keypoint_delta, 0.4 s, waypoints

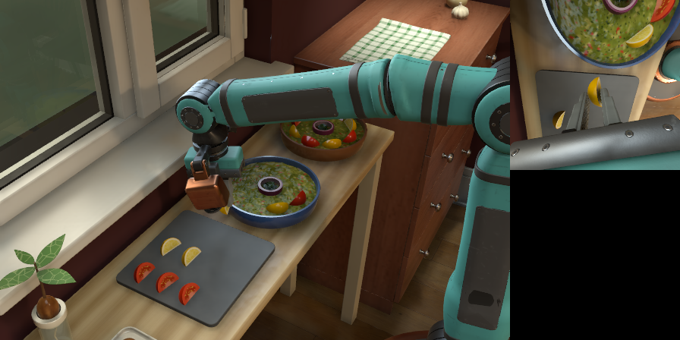R -65 790 962, 14 99 -3, 97 -14 -18, 20. Camera 885, 0 60 80, 100 0 0

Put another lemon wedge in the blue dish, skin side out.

R523520585500499500491502528
